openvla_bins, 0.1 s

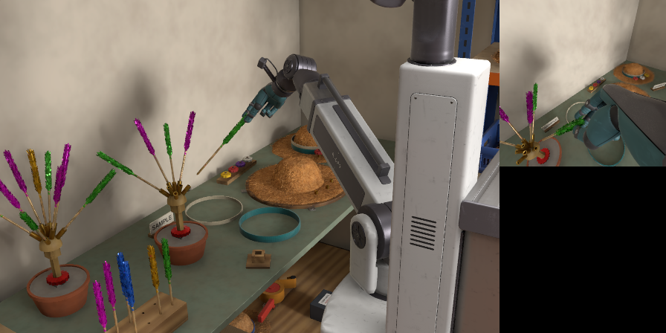R -6 -143 1661, -64 75 19, 2 -24 97, 5, tips 14 34 122, 24 57 122, 6 50 123, -8 31 73, -17 31 65. Base. Camera 1696, -5 -92 -40

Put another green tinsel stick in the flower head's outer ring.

128 128 129 128 128 130 0 128 128 128 128 128 128 128 128 128 128 128 128 128 128 128 128 128 128
